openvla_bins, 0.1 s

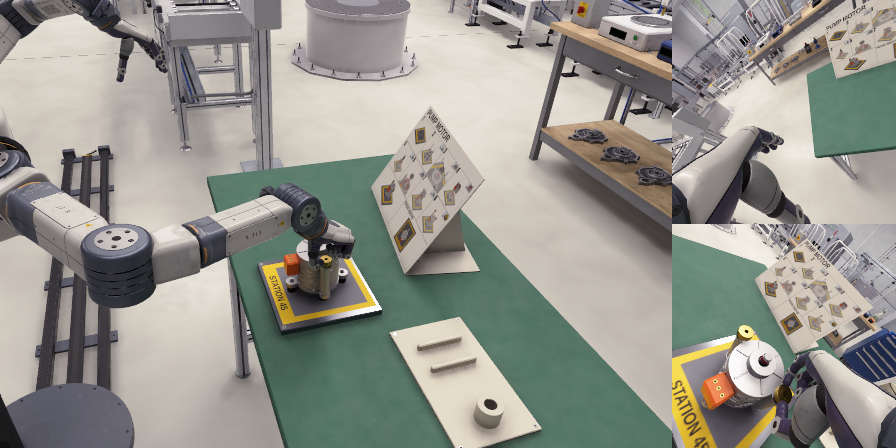R -19 85 1179, -4 83 56, 70 -37 60, 10, tips 16 29 106, 20 64 108, 6 44 66, -10 40 59, -21 40 53. L -487 -381 1396, -4 83 56, -71 37 -60, 96, tips 15 12 123, 21 -106 124, 4 -106 125, -13 -107 122, -28 -104 102. Camera 1714, 4 -83 -56

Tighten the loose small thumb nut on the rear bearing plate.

128 128 128 127 143 138 0 128 128 128 128 128 128 128 128 128 128 128 128 128 128 128 128 128 128 128 128 128 255 128 128 128 128 128 128 128 128 128 128 128 128 128 128 128
